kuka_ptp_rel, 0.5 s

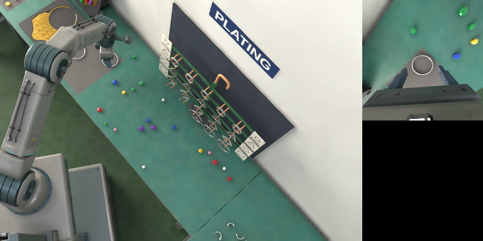R joints 31 56 -5 78 6 46 62, 569 -348 46, 0 -1 -100, -98 18 0, 81. Torso joints 503. Base. Camera -181 -359 1485, 28 -15 -95, -21 -97 9

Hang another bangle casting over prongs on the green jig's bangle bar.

PTP_REL {A1 1.02, A2 2.99, A3 1.69, A4 -0.73, A5 -1.61, A6 -2.32, A7 0.59}
